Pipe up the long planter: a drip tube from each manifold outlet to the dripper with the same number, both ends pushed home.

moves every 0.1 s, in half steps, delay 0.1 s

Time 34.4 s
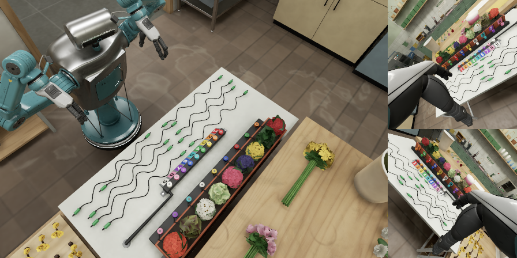C561 R397695378500600500583500445096t515488623i521606624m504606625e335704378 L465687453500600500417500555096t515512623i521394624m504394625e461678526

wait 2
L500502500
R500502500e494498499 Le504496503
Re490494500
Re488492500 L500500500e503488507
Re488492500 Le503488509
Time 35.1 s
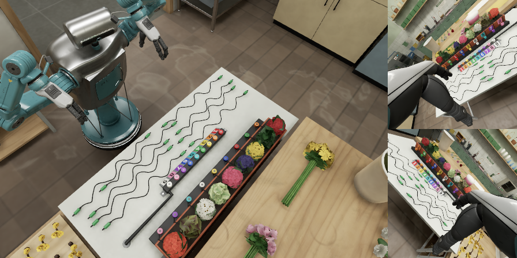C561 R397695378500600500583500445096t515488623i521606624m504606625e334703378 L465687453500600500417500555096t515512623i521394624m504394625e462677527

R502502498e486492500 Le505486509
Re484490500 Le505484509
Re482486501 Le504480511
Re480486501 Le504480511
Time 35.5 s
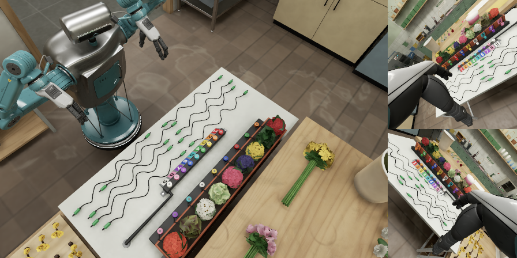C561 R397695378500600500583500445096t515488623i521606624m504606625e331701378 L465687453500600500417500555096t515512623i521394624m504394625e462674529

Re479484503 L500502498e504478511
Re477482503 Le504476511
Re475480504 Le504474513
Re475480504 Le504474513
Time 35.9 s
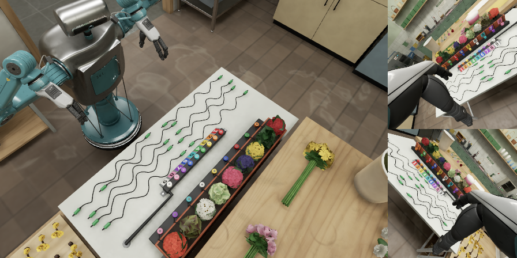C561 R397695378500600500583500445096t515488623i521606624m504606625e327697379 L465687453500600500417500555096t515512623i521394624m504394625e463669531

Re477478505 Le504474513
Re477476505 L502502500e502472512
Re477476507 Le502472510
Re477476507 Le502474510
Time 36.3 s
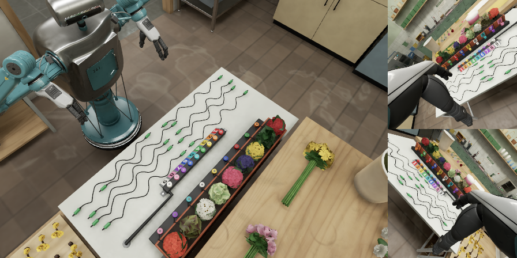C561 R397695378500600500583500445096t515488623i521606624m504606625e322693380 L465687453500600500417500555096t515512623i521394624m504394625e464663534

Re479476507 Le501474508
Re481476505 L500500500e501474508
Re481476507 Le501474508
Re481476507 Le501474506
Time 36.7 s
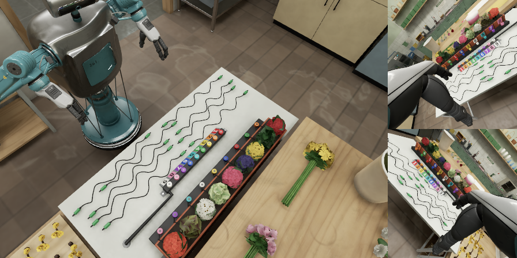C561 R397695378500600500583500445096t515488623i521606624m504606625e317687381 L465688453500600500417500555096t515512623i521394624m504394625e464658536

Re481474507 Le501474506
Re481472507 L500500500e501472506
Re481470507 Le499472506
Re483472507 Le499474506
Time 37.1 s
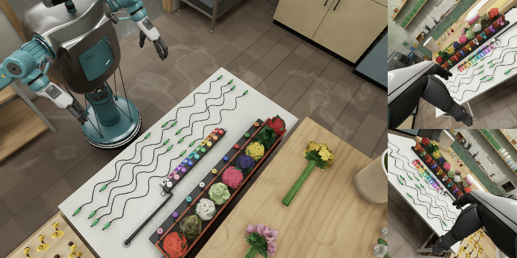C561 R397695378500600500583500445096t515488623i521606624m504606625e313682383 L465688453500600500417500555096t515512623i521394624m504394625e464652537

Re485474506 L500500500e499476504
Re485474506 Le499476504
R500498500e487472506 Le499476504
Re487474506 Le500476502
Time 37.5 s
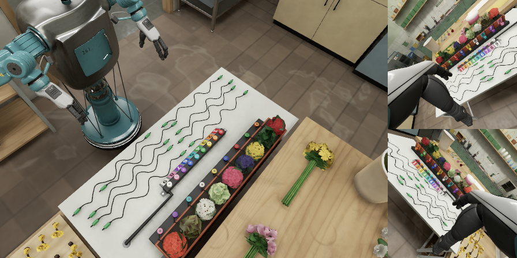C561 R397695378500600500583500445096t515488623i521606624m504606625e310676384 L465687453500600500417500555096t515512623i521394624m504394625e464646538

Re487472506 Le500476502
Re489478504 L500498500e500480502
Re493484503 Le500486502
Re496488501 Le500490502
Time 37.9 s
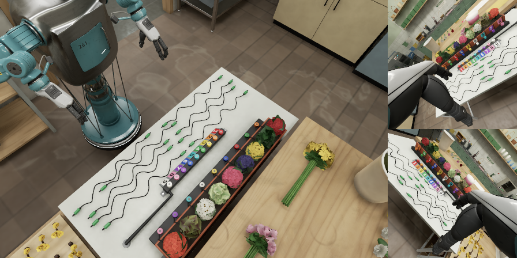C561 R397695378500600500583500445096t515488623i521606624m504606625e307670385 L465687453500600500417500555096t515512623i521394624m504394625e464642538

R500496500e496490501 L500498500e500490500
Re498492502
hold
hold
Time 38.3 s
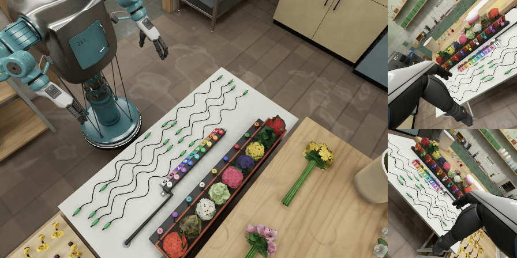C561 R397695378500600500583500445096t515488623i521606624m504606625e307668385 L465687453500600500417500555096t515512623i521394624m504394625e464640538

hold
hold
hold
Lm500503500
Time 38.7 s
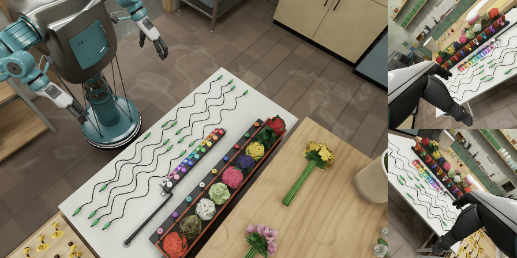C561 R397695378500600500583500445096t515488623i521606624m504606625e307668385 L465687453500600500417500555096t515512623i521394624m504394625e464640538

R500500500 Li498500500m500520498
Li496500500m500547483
Li495500500m502556459
Lm502540454
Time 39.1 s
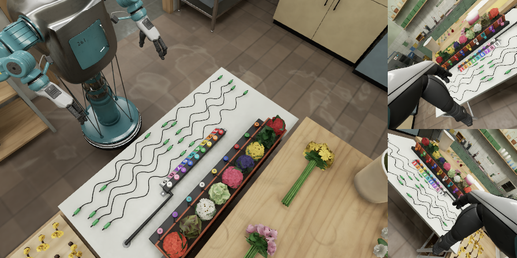C561 R397695378500600500583500445096t515488623i521606624m504606625e306668385 L465687453500600500417500555091t515512623i519394624m504416622e464640538

Li498500500m502517466
hold
Lm500501495
hold
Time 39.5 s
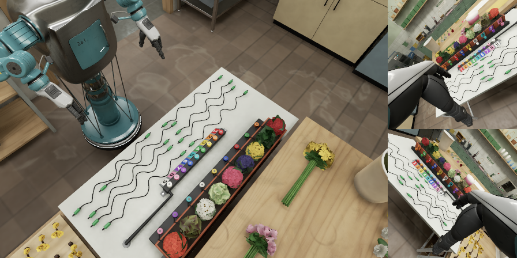C561 R397695378500600500583500445096t515488623i521606624m504606625e306668385 L465687453500600500417500555071t515512623i516395624m506457576e464640538

Rm500497500
Ri498500500m500480498
Ri496500500m500453483
Ri495500500m502444459
Rm502460454
